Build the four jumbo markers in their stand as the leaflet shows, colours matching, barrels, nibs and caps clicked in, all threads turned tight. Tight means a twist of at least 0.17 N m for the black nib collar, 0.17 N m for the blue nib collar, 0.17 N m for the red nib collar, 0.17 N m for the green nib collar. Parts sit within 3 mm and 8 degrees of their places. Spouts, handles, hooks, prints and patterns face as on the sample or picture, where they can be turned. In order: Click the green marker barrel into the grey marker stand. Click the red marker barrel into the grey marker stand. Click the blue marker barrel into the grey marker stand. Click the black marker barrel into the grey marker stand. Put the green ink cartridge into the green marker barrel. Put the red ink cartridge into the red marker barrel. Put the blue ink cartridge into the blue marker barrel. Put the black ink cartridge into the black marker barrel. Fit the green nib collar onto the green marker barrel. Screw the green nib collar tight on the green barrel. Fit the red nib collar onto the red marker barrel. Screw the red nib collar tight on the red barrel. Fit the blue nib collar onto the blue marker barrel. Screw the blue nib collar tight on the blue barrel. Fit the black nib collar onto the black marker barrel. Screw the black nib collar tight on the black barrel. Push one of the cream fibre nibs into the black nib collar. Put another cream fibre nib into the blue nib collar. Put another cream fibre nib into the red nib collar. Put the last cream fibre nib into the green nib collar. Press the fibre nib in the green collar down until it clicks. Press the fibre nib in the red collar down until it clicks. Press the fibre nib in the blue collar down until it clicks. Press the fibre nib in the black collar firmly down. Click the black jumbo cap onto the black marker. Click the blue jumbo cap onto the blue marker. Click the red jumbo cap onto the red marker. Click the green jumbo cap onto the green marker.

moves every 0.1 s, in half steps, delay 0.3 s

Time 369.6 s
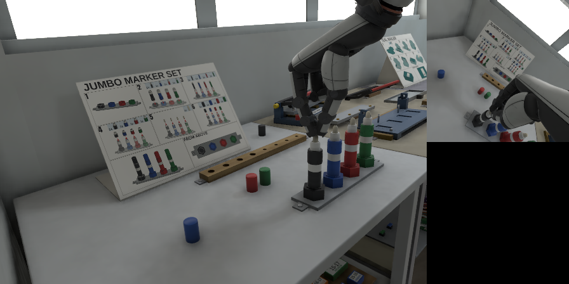C518 R546540380499600500439499579000t522561676i533571678m509573678r486558587l469557579e648468289

Rt501506498i499498499m499497498r500500499l501500500
Rt501507498i499497499m499496498l500500499
R502494501t501504498i499499499m500499498
R500482503t501492500i502512502m501509500r500500503l501499502
R499476522t500479501i501518501m500518501r500498504l501498504
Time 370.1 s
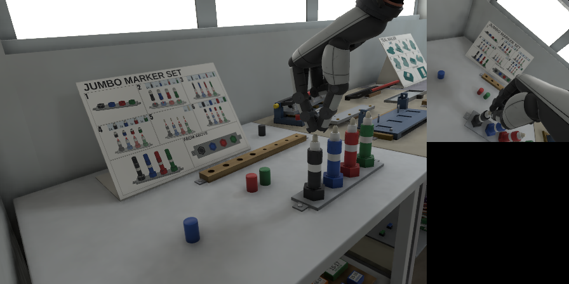C518 R546539380500600500438499579000t521560676i534572678m509573678r486558587l470557579e648468288

R496482555t500476501i500518500m500522501r500498504
R493496585i499515499r500500503l500500503
R490512606i499508499
R490522616r500501502l500501502
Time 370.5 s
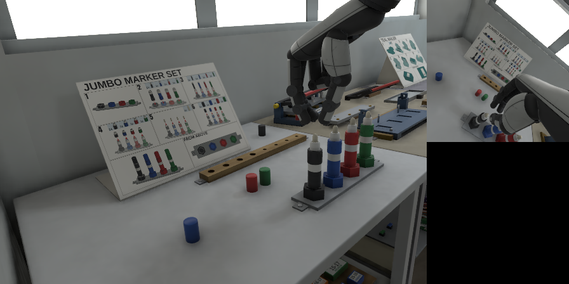C518 R545534385500600500438499579026t521542677i534589679m509591678r486556591l470555582e644466290

R490526620502498501500i500501500
R491528618
R492528617
R490528616
